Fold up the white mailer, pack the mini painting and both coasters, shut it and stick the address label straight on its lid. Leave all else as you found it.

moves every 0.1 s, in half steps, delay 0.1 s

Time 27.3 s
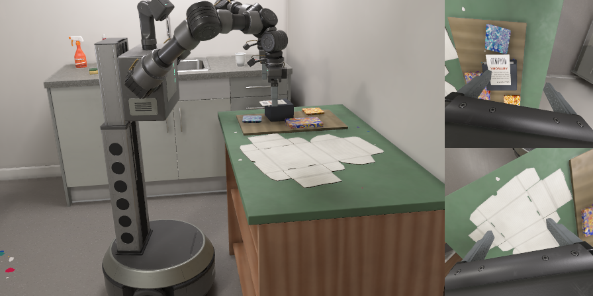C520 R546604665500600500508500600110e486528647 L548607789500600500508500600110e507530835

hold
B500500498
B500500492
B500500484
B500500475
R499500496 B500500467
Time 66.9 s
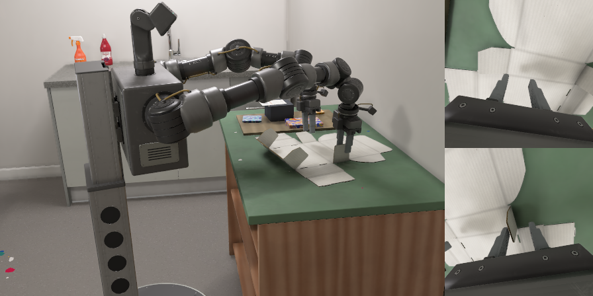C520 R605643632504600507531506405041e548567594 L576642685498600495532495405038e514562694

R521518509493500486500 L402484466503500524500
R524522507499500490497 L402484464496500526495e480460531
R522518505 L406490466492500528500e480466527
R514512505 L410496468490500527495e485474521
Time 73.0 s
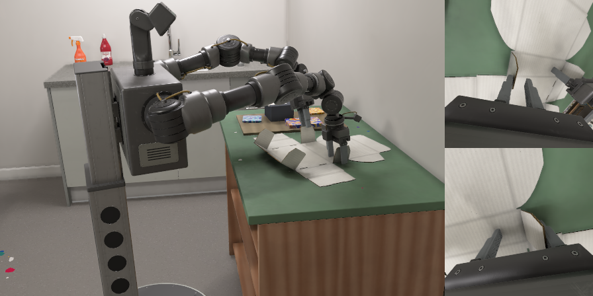C520 R601654642513599501535496406074e546573601 L582639688515591461532458415026e507565719

L521522451482500495500
L521530449484500495500
L521536451488500495500
L517542459
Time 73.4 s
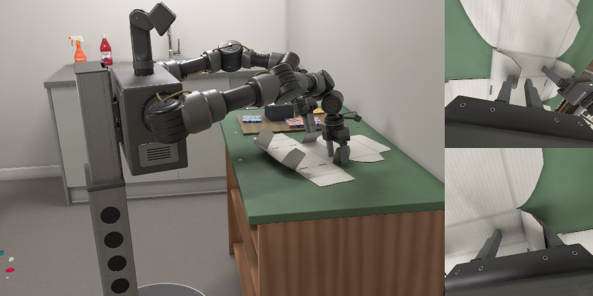C520 R601654642513599501535496406074e546573601 L586644677518585451530448420026e509573717

L512544471
L507536484
L504520496502500500505
L497484516510500505500
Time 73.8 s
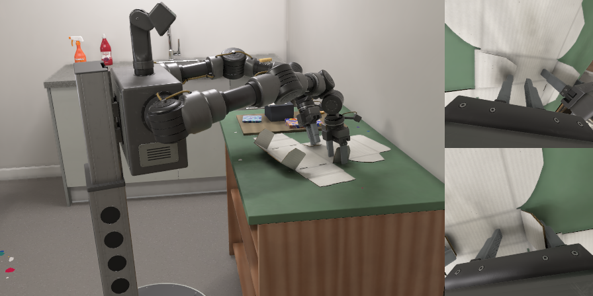C520 R601654642513599501535496406074e546573601 L587650673519585451530447420025e511577714

L492456532521500509511
L485442549531500512500
L478450559535500512506
L478474563537500514500
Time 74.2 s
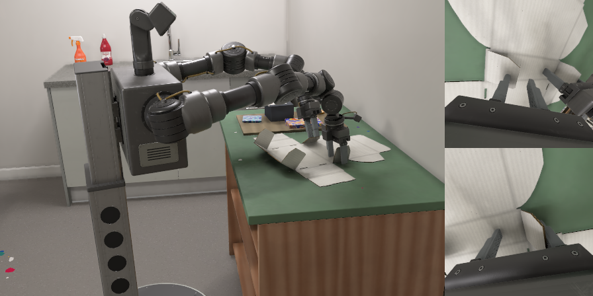C520 R601654642513599501535496406075e546573601 L585642679513593464532462413042e511566708

R498512500496498500497 L476492559537500514500
R500504500498498500500 L459512542537500516500
R502494500500500502484 L436518524533500518496
R508482496502500502500 L416510497523500517500
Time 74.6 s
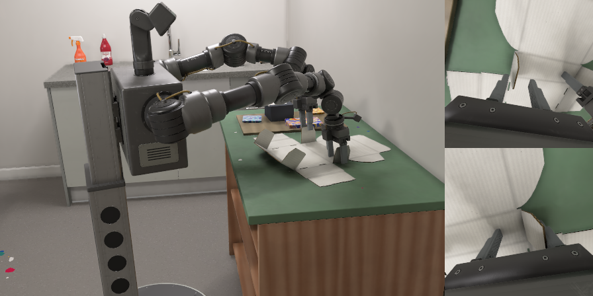C520 R602654642512599501535497406059e546573601 L576642690502600491535491407039e511560702

R514472493504500500483 L405492474515500515500
R521470491504500500500 L398484462505500514500
R525474490504500502485 L398486460499500514496
R526484494 L400492462495500514500
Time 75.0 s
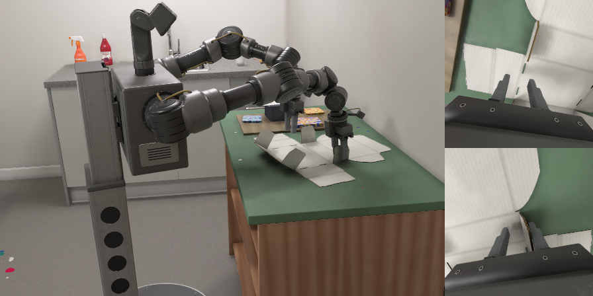C520 R605649640512599504535499406035e545572602 L559640685494600497536500407034e507553710

R522492497500500500495 L406496464495500510494
R514498501 L422498469498500506500e480488535
R508498500 L441500476
L463500482
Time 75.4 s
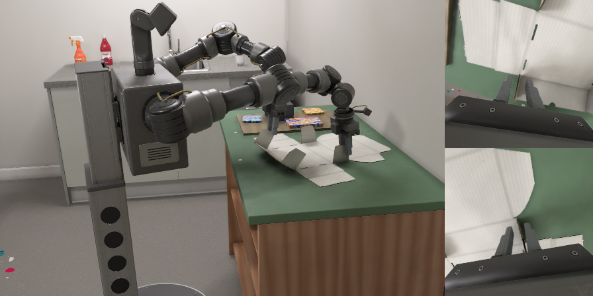C520 R608648640511599504535500406024e543575605 L542640678489599496535500406028e502550717

L481500489
L492500494
L496500498498500502497
hold
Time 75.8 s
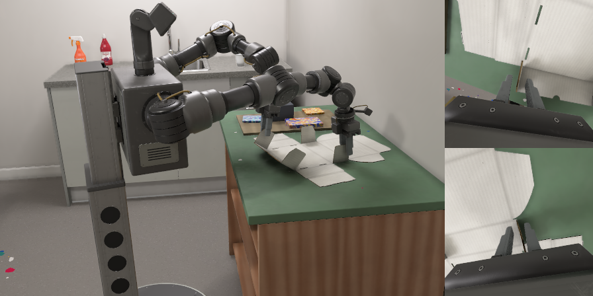C520 R609648640511599504535500406024e543575605 L538640676488599496535500407028e502550718

hold
hold
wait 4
L498500498
hold
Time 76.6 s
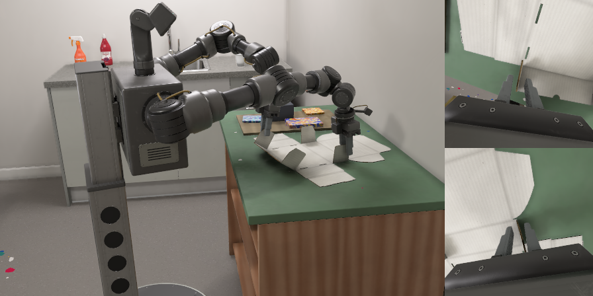C520 R609648640511599504535500406024e543575605 L538640676488599495536500407025e502550718

hold
hold
R500500500500498500476 L500498498500500500475
R500502498 L500498494
R498506494502502494500 L500500492
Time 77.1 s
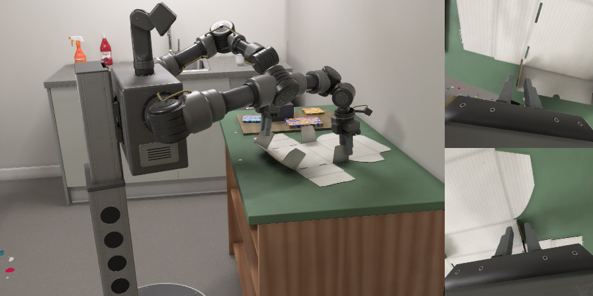C520 R609648640511599504536500407017e543575605 L538639676488599495535500407008e502550718

R494498496507502486500 L502500492
R495486492507500476500 L503500490
R495482492510498471500 L505500488502500502500
R493480488512498465500 L509500489500498504500
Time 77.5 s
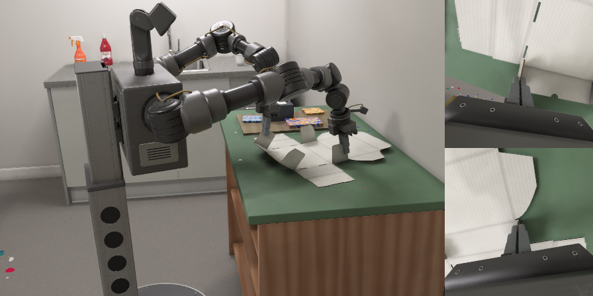C520 R608646639525596508535499406002e551568587 L538639674487599495535500406002e503550716

R491480487514498465500e527486391 L509500491500498506500
R489482487516498465500 L508500493498498504500
R487486487514498465500 L508500493498498506500
R487490485514498465500 L510500493498498508500
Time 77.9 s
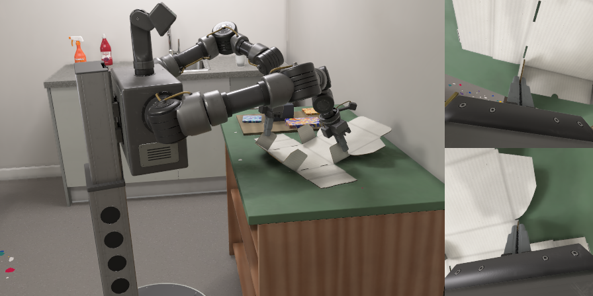C520 R606642636548586518535500406002e555566568 L540639672482598493535500406002e505551713

R485492485514498465500 L510500493498498508500
R485494485512498469500 L510500495498500508500
R487494489512500471500 L510500497496498508500
R492496494 L508500498498498506500
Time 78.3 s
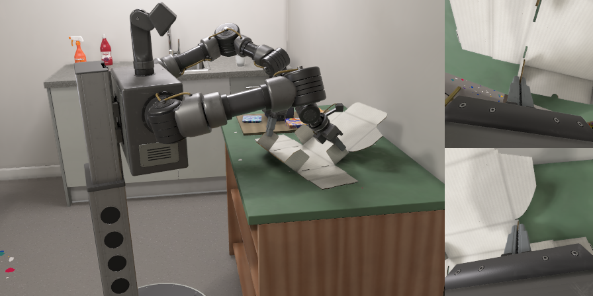C520 R603641634566571525535500406002e556567559 L542639671474596491535500406002e507553708

R496500500502498492500
hold
hold
hold
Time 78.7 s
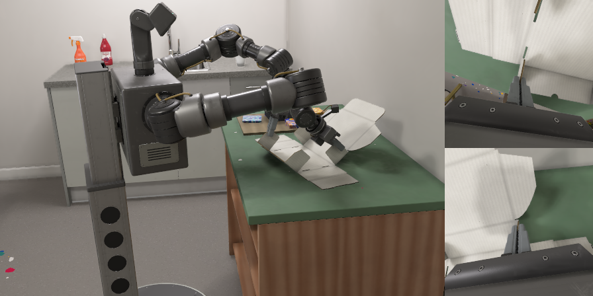C520 R603640633569568526535500406002e556567559 L542639671473596490535500406002e508553707

R496504500500500500505 L504506500500498498505
R494506500 L508510502500498496500
R490508497 L518514505502498492500
R486512497 L527518510505500486500
R480514497498498506500 L535522512507500480505
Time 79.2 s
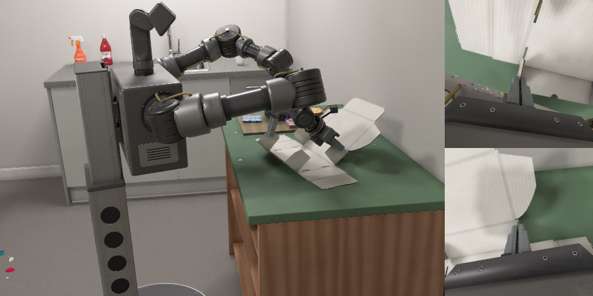C520 R602640633570567525534500406002e556568558 L543639671474596490535500406003e508553706

R474516494497496510500 L537526512509498477500
R466518494495496516500 L533530512510496475500
R462520494493496522505 L533532512510496475505
R458526493490496527500 L531534510510496475500
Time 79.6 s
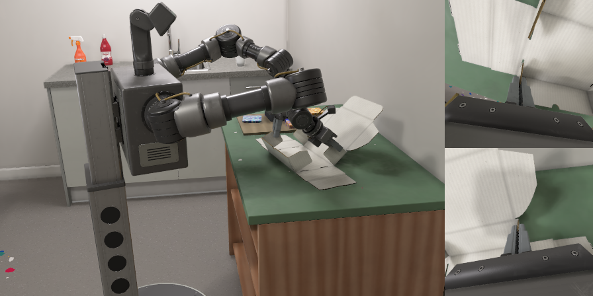C520 R599640631570567525533501406003e556567558 L549642674486599495534500406003e508554708

R458530493488494529500 L529536510510498475500
R460532494488494529500e498492504 L526536508510498473500
R462534494488494529500 L520534505510498475500
R466534494488494529500 L516532503510498475500
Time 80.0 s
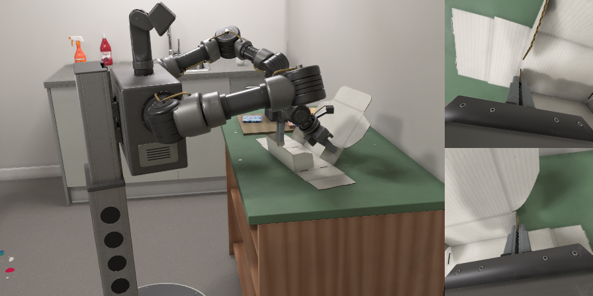C520 R593642629561576522533500406003e555564558 L554646676503600501535500406003e507555711

R470534496488494527500 L512528501509498479500
R480528499493496522500 L506522498505498486500
hold
hold
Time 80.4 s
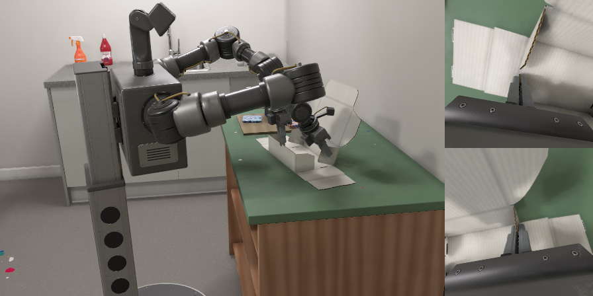C520 R590644628552583519533501406003e555564558 L556648676514599505535500406003e506556713

hold
hold
R488536497498500508500 L498518496500504500500
R482554493495504510500 L496522496500508500500
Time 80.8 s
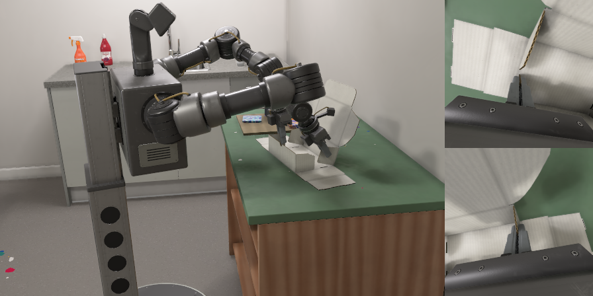C520 R589644628551584518534500406003e555564559 L556649676514599505535500406003e507556713

R486564495495504512500 L496526498
R500564498 L496530498
R510560501 L498530500
R516558503 L498532500
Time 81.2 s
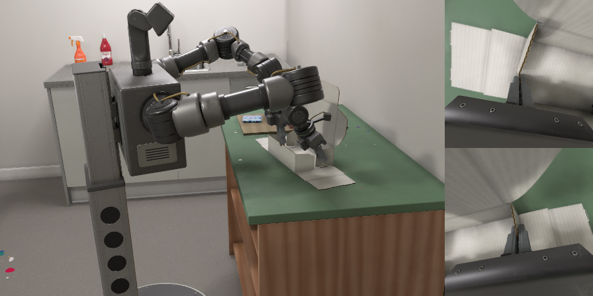C520 R586649627550585517531500405003e556568560 L556649676516599505532500405003e507556712

L500530500500502502500
R518540501
hold
hold
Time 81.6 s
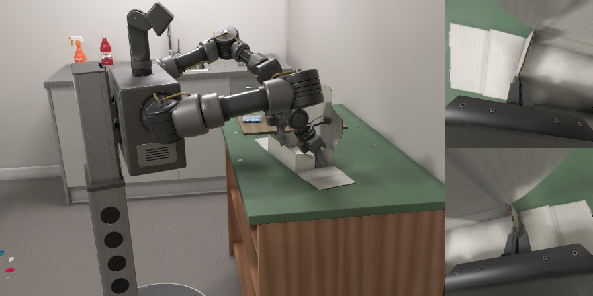C520 R586651627549586517532500405003e556569560 L556649676516599505532500405002e507557713

R518544501498500504507
R520546503
R520546503
hold
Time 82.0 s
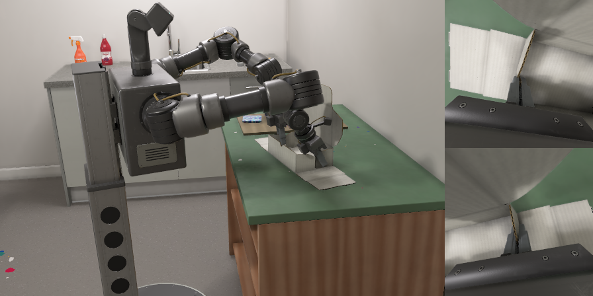C520 R586653627548586516532500405003e556569561 L556649676516599505532500405002e507557713

R518538501
hold
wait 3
L500522500500500504522
L500512500
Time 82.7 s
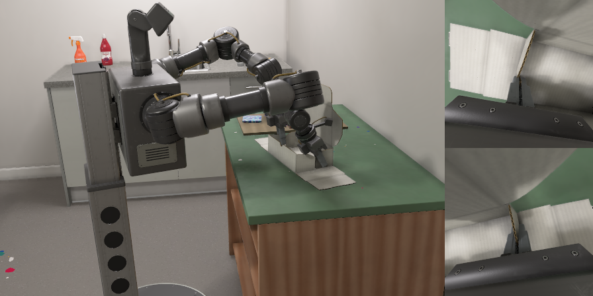C520 R586653627547587516532500405003e556570561 L556649676516599505532500405002e507556712

L498496500e494484500
L504466502500498500505
L508446502500498496500
L516438505502498494490
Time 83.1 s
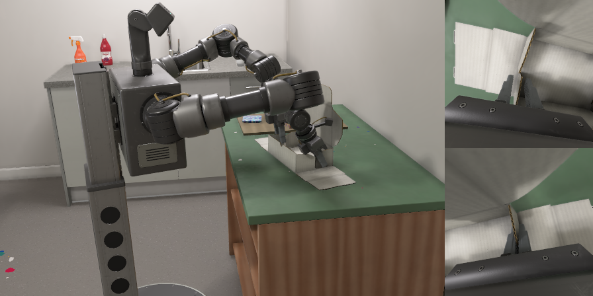C520 R586653627547587516532500405003e556570561 L554644676516599505533500406022e505552713

L519440517502500492500
L516450531502500492486
L505474556502500494500
L493500578
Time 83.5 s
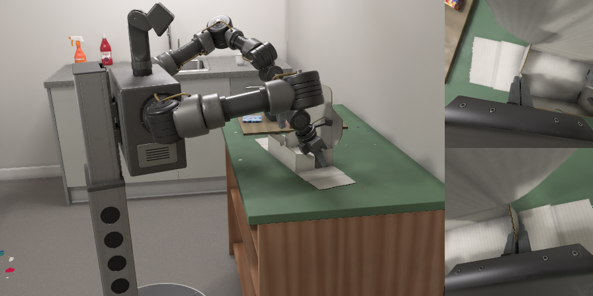C520 R586653627547587516532500405003e556570561 L555632681522597507533500406000e500545717

L482528595497500512500
L476542603492500526500e474520561
L474556603490500531500
L476564595490500527500
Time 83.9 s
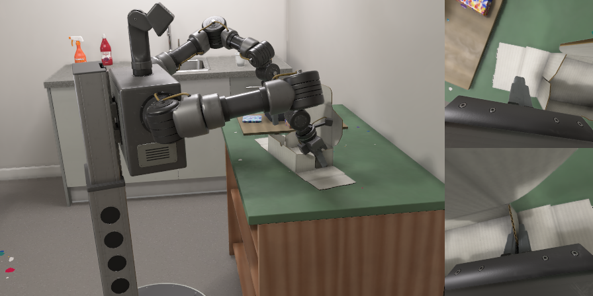C520 R586653627547587516532500405003e556570560 L549638701510599504533500406000e495548729

L479574585493500520500
L484574569495500512500
L493566544
L503556522
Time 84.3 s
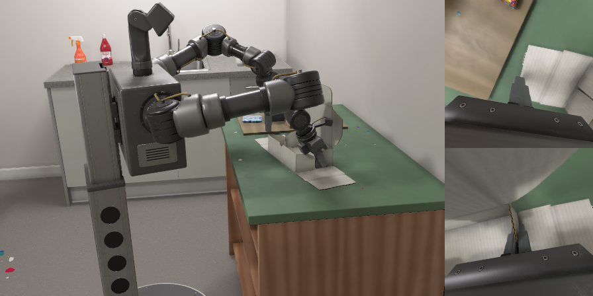C520 R586653627547587516532500405003e556570560 L544652715500600499533499406000e493558737

L514534501
L521516491
L521500489
L514492495
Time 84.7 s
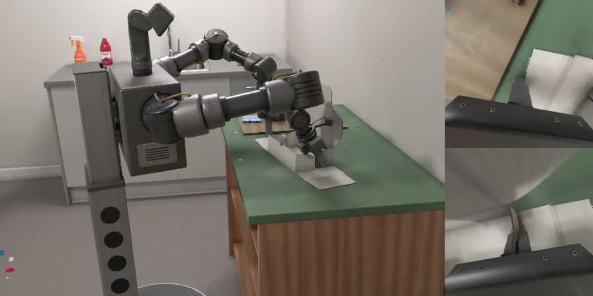C520 R586653627547587516532500405003e556570561 L546655714500600500533500406000e495560736

L512484497
L512480495
L506476492498500500500
L503470488496500500500
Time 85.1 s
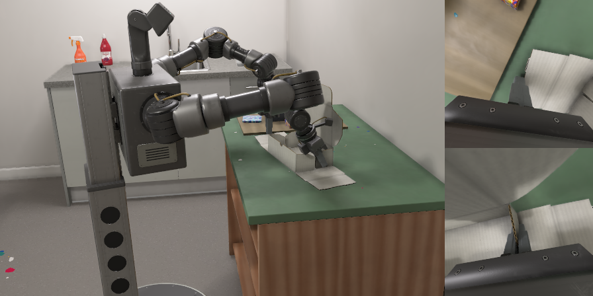C520 R586653627547587516532500405003e556570560 L546651714500600500533500406000e494557735

L505466480488500497500
L512468473482500495500e479480515
L520472461480500493500e483486513
L525478451481500491500
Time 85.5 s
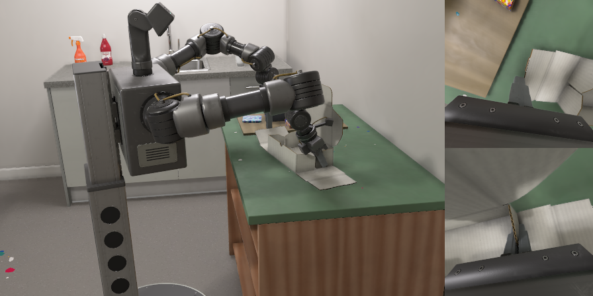C520 R586653627546587516532500405003e556570560 L546643710504600491533490406000e490554738

L530490442483500491500
L532504440485500491500
L532522444488500493500
L527528460494500494500
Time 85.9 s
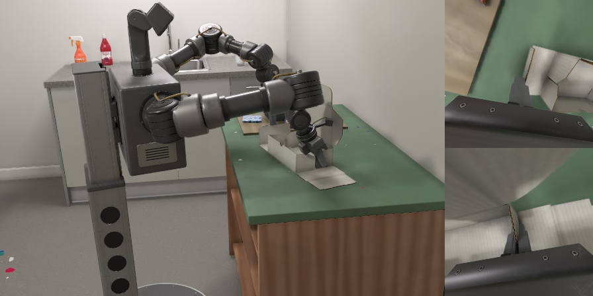C520 R586653627546587516532500405003e556570560 L551642699511598482533479408000e491556738

R516534501 L517540483502500496500
L510550501508500498500
L507554510512500501500
L505552510516500501500
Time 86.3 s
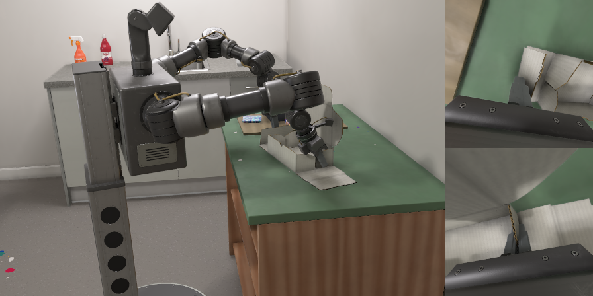C520 R586653627546587516532500405003e556570560 L552650698513598487532484407000e494560737

L508542504518500503500
L510530497516500505500
L512516497
hold
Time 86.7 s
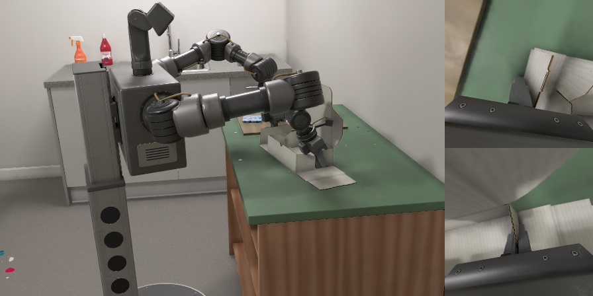C520 R586653627546587516532500405003e556570560 L552654698511599496533493406000e498561732

hold
L510504497500500496500
L510496495498498492500
L512484493493498488500
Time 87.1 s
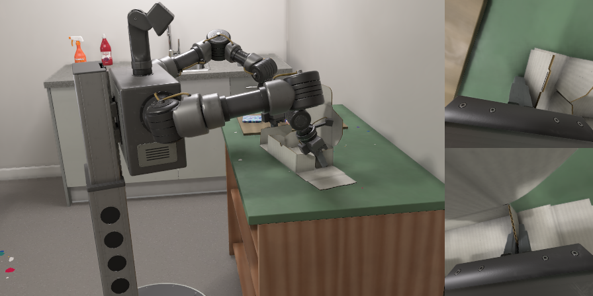C520 R586653627546587516532500405003e556570560 L552654698514599497533492406000e497560733

L515474489487498483500
L519466483483498479500
L523464477481498477500e461492542
L528464470482498475500e468494532
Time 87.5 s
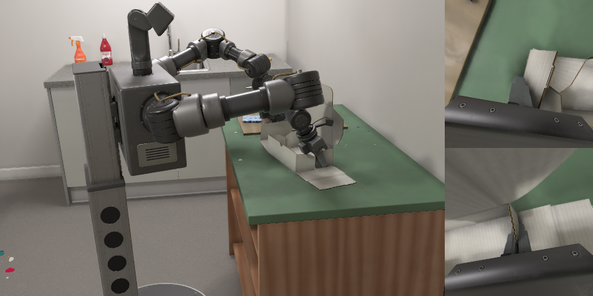C520 R586653627546587516532500405003e556570560 L553647697526596488533479408000e490559740

L530466464484496475510
L532454466490494475500
L532440468493494476530
L534448468497494478500
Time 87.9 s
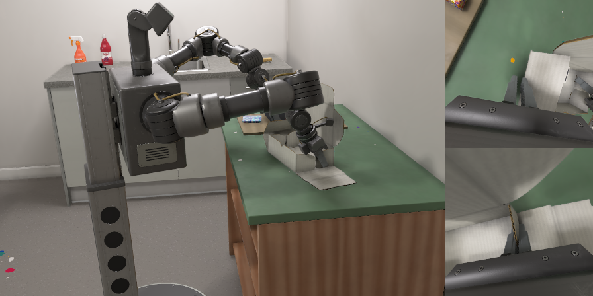C520 R587653627547587515531500405003e556570561 L556637691542589483531467411024e486556744

L532464464499494480528
L530484460499494484500
L531498458499494486520
L528516464501494488500
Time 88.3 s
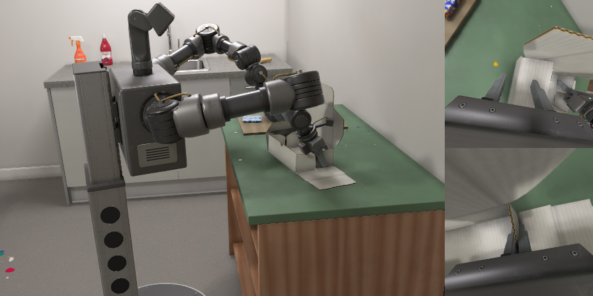C520 R587653627546587515531500405003e556570561 L561631683554583484531463412064e489555740

R512532503 L524526471503496490500
L519534477506496494500
R512532501 L517538481510498499490e532504462
L515538485520500505500
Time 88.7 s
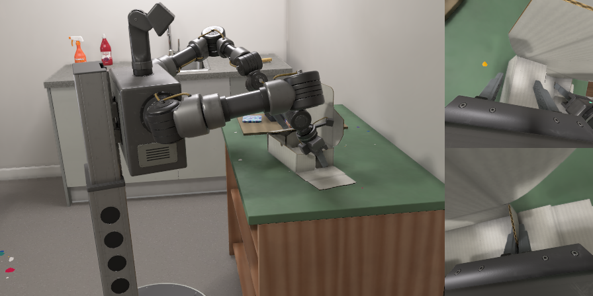C520 R587653627546587515531500405003e556570561 L564636677559580489531465412064e495557734

L513536489527500510485
L510536495533500514500
L508534500535500514489
L505532508533500512500
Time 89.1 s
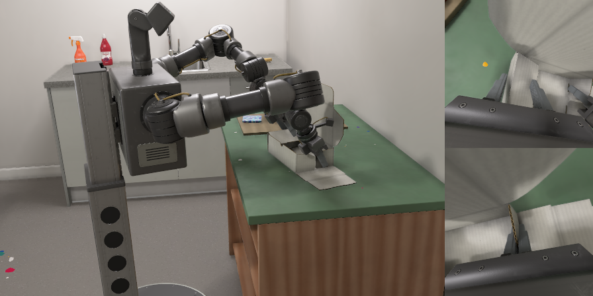C520 R587653627547587515531500405003e556570561 L565642676553585506533486406038e503554719

L503530512527500512490
L501526516521500509487
L501528518517500509490
L501530520512498507490
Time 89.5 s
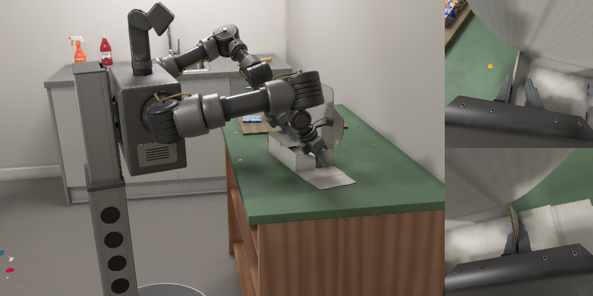C520 R587653627546587515531500405003e556570561 L564644677549585519533503405023e507554710

L501530518508498506490
L501532516504498506490
L501536516502500506490
L501540516502500504490
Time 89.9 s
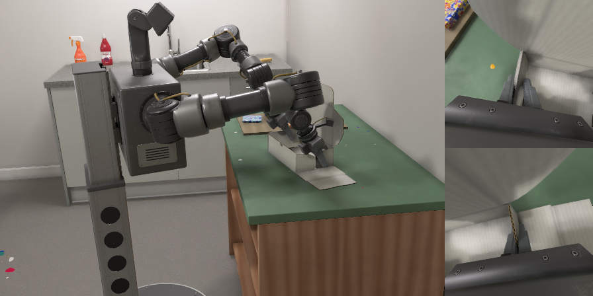C520 R587653627546587515531500405003e556570561 L564645677549585520533503406020e507554710

L501546514504498506490
L501552514
L503558514
L503564514
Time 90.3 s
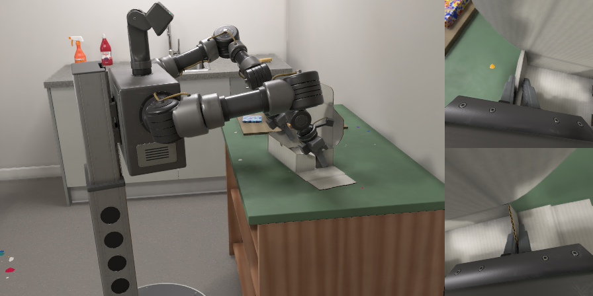C520 R587653627546587515531500405003e556570561 L564645678551584519533502406016e507555711

L503568514
hold
L503568512
Le515526481
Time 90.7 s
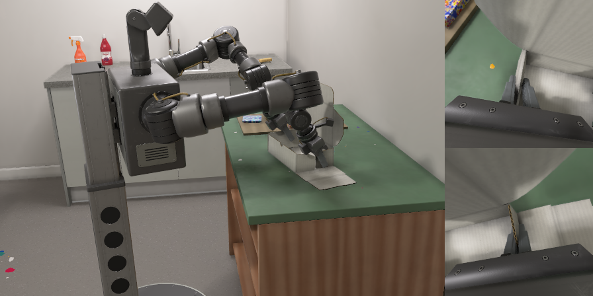C520 R587653627546587515531500405003e556570561 L564646678551584519533501405015e507556711

L503560512505498510490
hold
hold
L503548510505498510494
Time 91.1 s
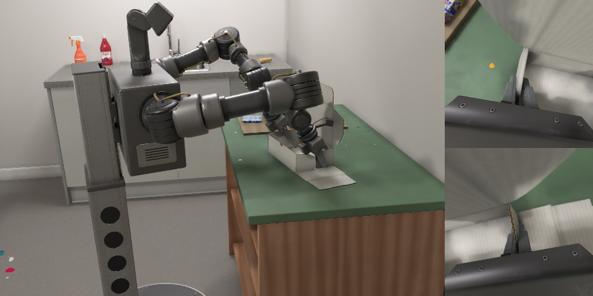C520 R587653627546587515531500405003e556570561 L564648678551584518532501405011e507556711

hold
hold
hold
L506546506505498510504
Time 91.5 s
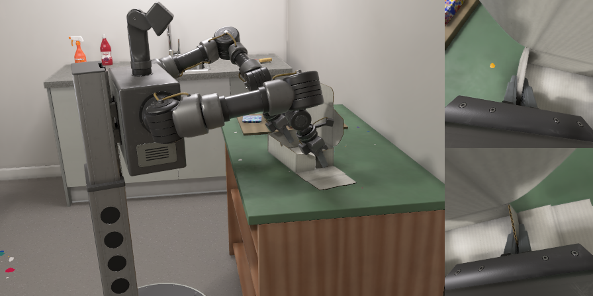C520 R587653627546587515531500405003e556570561 L564648678551584519532502405010e507556711

hold
L506546506505498508508
L506552506
L506546506504498506508
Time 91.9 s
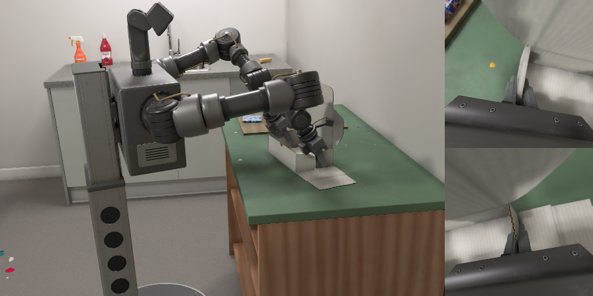C520 R587653627546587515531500405003e556570561 L564650678549585519533503405011e508557710

L506548506
L508548506
hold
hold
